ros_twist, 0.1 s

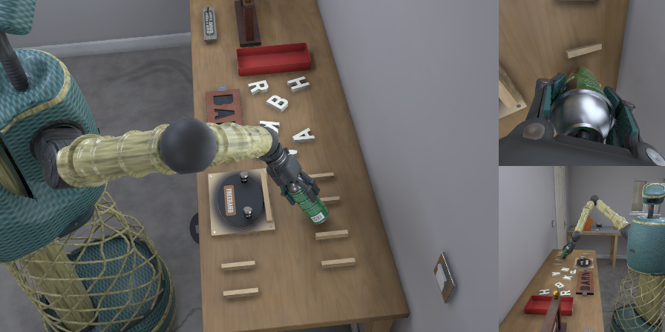R 639 -519 112, 32 -45 -84, 49 -68 55, 65. Camera 7 -1323 1470, 31 56 -77, 85 -53 -4

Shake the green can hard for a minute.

twist: {linear: {x: 0.007, y: -0.010, z: -0.018}, angular: {x: 0.00, y: 0.00, z: 0.00}}
gripper: {position: 0.060}
